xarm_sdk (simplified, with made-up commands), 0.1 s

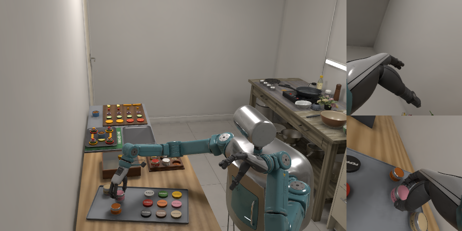R 645 -346 54, 0 0 -100, 87 50 0, 43, tips 15 19 124, 24 77 125, 6 76 125. L 455 260 468, 88 9 -46, -45 -8 -89, 96, tips 15 12 123, 21 -106 124, 4 -106 125. Base. Camera 1036 1012 1059, -41 -83 -38, -90 44 3
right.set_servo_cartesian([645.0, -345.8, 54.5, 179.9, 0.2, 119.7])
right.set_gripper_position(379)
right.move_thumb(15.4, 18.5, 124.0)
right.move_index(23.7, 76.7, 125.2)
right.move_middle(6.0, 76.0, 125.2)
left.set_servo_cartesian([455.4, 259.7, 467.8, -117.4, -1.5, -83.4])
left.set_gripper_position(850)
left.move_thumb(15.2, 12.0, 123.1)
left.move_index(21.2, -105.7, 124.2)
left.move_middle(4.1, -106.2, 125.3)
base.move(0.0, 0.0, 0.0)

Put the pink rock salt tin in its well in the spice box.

right.set_servo_cartesian([617.2, -366.2, 84.5, 180.0, 0.2, 120.2])
right.set_gripper_position(247)
right.move_thumb(16.2, 36.7, 120.4)
right.move_index(22.6, 66.5, 123.3)
right.move_middle(6.0, 65.7, 122.4)
left.set_servo_cartesian([455.1, 259.6, 467.9, -117.4, -1.5, -83.4])
base.move(0.1, 0.0, 0.0)
